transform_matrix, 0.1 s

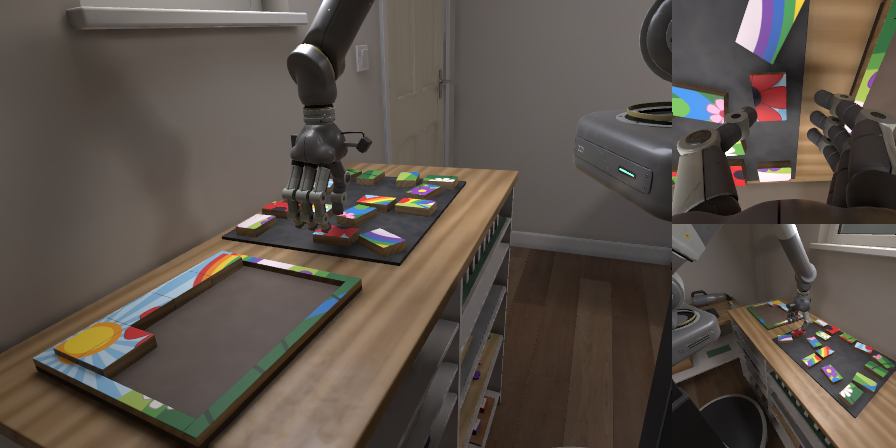R 558 -235 77, 2 4 -100, 44 90 5, 73, tips 0 -49 176, 30 48 178, 0 47 178, -30 47 178. Base. Camera 448 625 385, 10 -93 -36, -99 -7 -8
matrix: -0.898 0.440 0.025 0.558 0.441 0.897 0.039 -0.235 -0.005 0.046 -0.999 0.077; gripper: 0.073; thumb: 0.000 -0.049 0.176; index: 0.030 0.048 0.178; middle: 0.000 0.047 0.178; ring: -0.030 0.047 0.178
base: 0.000 0.000 0.000

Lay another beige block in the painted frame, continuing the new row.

matrix: -0.926 0.377 0.015 0.547 0.377 0.926 0.031 -0.251 -0.002 0.034 -0.999 0.069; gripper: 0.074; thumb: 0.000 -0.050 0.176; ring: -0.030 0.048 0.178
